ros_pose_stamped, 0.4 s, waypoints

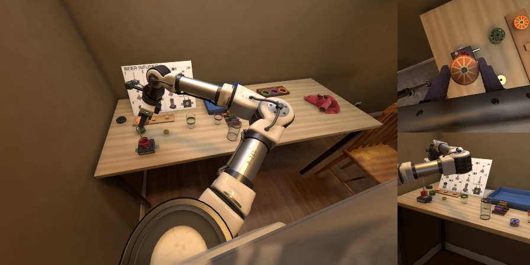R 717 83 199, 14 50 -86, 97 -26 0, 48. Camera 244 -24 599, 63 -20 -75, -30 -95 0
pose: {position: {x: 0.7170, y: 0.0828, z: 0.1994}, orientation: {x: -0.764, y: -0.587, z: -0.214, w: 0.162}}
gripper: {position: 0.0477}

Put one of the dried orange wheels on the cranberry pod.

pose: {position: {x: 0.7062, y: 0.0836, z: 0.1954}, orientation: {x: -0.764, y: -0.585, z: -0.214, w: 0.166}}
gripper: {position: 0.0448}
